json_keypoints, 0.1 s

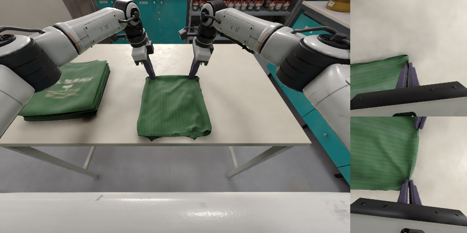R 661 -82 834, 14 14 -98, 99 3 14, 5. L 660 110 835, 14 -14 -98, 99 3 13, 5. Base. Head 0 55. Camera 142 0 1224, 58 0 -82, 0 -100 0
{"right": {"points": [644.3, -98.4, 951.4, 648.2, -82.2, 831.9, 673.3, -81.5, 835.5]}, "left": {"points": [644.0, 127.0, 953.1, 672.6, 110.4, 837.1, 648.3, 109.7, 833.8]}, "base": [0.0, 0.0, 0.000], "head": [-0.001, 0.958]}

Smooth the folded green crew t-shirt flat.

{"right": {"points": [645.8, -98.1, 951.3, 637.8, -82.5, 830.0, 687.6, -81.1, 837.3]}, "left": {"points": [646.4, 127.4, 953.1, 687.0, 110.8, 838.7, 637.9, 109.4, 832.2]}, "base": [0.2, 0.0, 0.000]}
